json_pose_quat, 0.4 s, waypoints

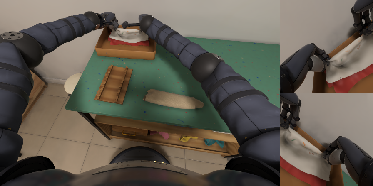R 821 -11 844, 44 3 -90, 90 4 44, 0, tips 14 46 122, 18 57 126, 4 53 125, -12 48 122, -27 50 110. L 838 151 844, 42 -12 -90, -87 24 -44, 0, tips 15 -46 122, 23 -56 126, 5 -52 126, -13 -47 122, -28 -49 109. Base. Head 0 58. Camera 119 0 1260, 53 0 -85, 0 -100 0
{"right": {"position": [0.821, -0.011, 0.844], "rotation": [0.152, 0.673, 0.704, 0.165], "gripper": 0.000, "thumb": [0.014, 0.046, 0.122], "index": [0.018, 0.057, 0.126], "middle": [0.004, 0.053, 0.125], "ring": [-0.012, 0.048, 0.122], "little": [-0.027, 0.050, 0.110]}, "left": {"position": [0.838, 0.151, 0.844], "rotation": [0.132, -0.590, 0.776, -0.180], "gripper": 0.000, "thumb": [0.015, -0.046, 0.122], "index": [0.023, -0.056, 0.126], "middle": [0.005, -0.052, 0.126], "ring": [-0.013, -0.047, 0.122], "little": [-0.028, -0.049, 0.109]}, "base": [0.000, 0.000, 0.000], "head": [0.002, 1.014]}

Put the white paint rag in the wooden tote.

{"right": {"position": [0.830, -0.012, 0.840], "rotation": [0.155, 0.673, 0.704, 0.168], "thumb": [0.019, 0.070, 0.110], "index": [0.020, 0.036, 0.117], "middle": [0.005, 0.045, 0.121]}, "left": {"position": [0.847, 0.150, 0.840], "rotation": [0.135, -0.590, 0.775, -0.182], "thumb": [0.019, -0.070, 0.109], "index": [0.020, -0.036, 0.117], "middle": [0.005, -0.043, 0.120]}, "head": [0.003, 1.013]}
